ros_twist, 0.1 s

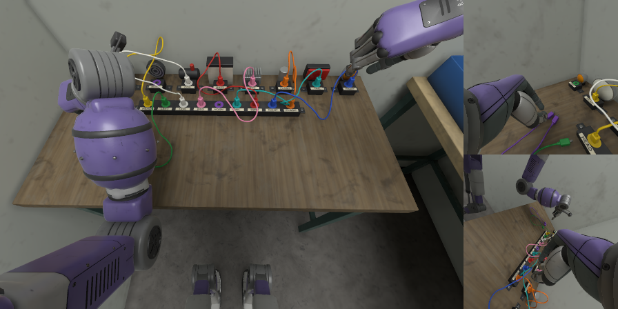R 457 -239 248, 41 4 -91, -14 99 -1, 14, tips 15 27 124, 15 68 126, 6 43 74, -10 40 66. L 481 317 126, 39 11 -92, 1 -99 -12, 0, tips 16 -37 122, 16 -57 123, 6 -44 73, -10 -40 65. Base. Head 0 62. Camera 155 0 483, 47 0 -88, 0 -100 0

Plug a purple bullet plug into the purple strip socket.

right_twist: {linear: {x: 0.000, y: 0.000, z: 0.000}, angular: {x: 0.00, y: 0.00, z: 0.00}}
right_gripper: {position: 0.013}
right_thumb: {thumb_x: 0.000, thumb_y: 0.000, thumb_z: 0.000}
right_index: {index_x: 0.000, index_y: 0.000, index_z: 0.000}
right_middle: {middle_x: 0.000, middle_y: 0.000, middle_z: 0.000}
right_ring: {ring_x: 0.000, ring_y: 0.000, ring_z: 0.000}
left_twist: {linear: {x: -0.026, y: 0.045, z: -0.083}, angular: {x: -0.21, y: -0.38, z: 0.57}}
left_gripper: {position: 0.000}
left_thumb: {thumb_x: 0.000, thumb_y: 0.000, thumb_z: 0.000}
left_index: {index_x: 0.000, index_y: 0.000, index_z: 0.000}
left_middle: {middle_x: 0.000, middle_y: 0.000, middle_z: 0.000}
left_ring: {ring_x: 0.000, ring_y: 0.000, ring_z: 0.000}
cmd_vel: {linear: {x: 0.000, y: 0.000}, angular: {z: 0.00}}
head: {pan: 0.00, tilt: 0.00}
